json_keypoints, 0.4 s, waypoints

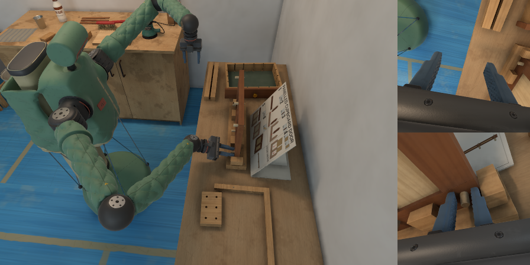R 830 -247 66, 95 1 -32, -8 -96 -26, 23. L 621 199 301, 0 0 -100, 100 -8 0, 64. Base. Camera 721 -1030 1096, -4 66 -75, 100 3 -3
{"right": {"points": [715.9, -247.6, 103.8, 831.4, -226.0, 71.3, 828.1, -267.1, 60.4]}, "left": {"points": [621.3, 199.2, 421.2, 662.9, 195.5, 301.1, 579.3, 202.3, 301.2]}, "base": [0.0, 0.0, 0.000]}

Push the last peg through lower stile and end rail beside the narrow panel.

{"right": {"points": [666.5, -225.6, 154.9, 782.3, -204.9, 123.1, 778.8, -246.0, 112.3]}, "left": {"points": [621.3, 199.7, 421.2, 662.7, 195.5, 301.1, 579.0, 202.2, 301.3]}}
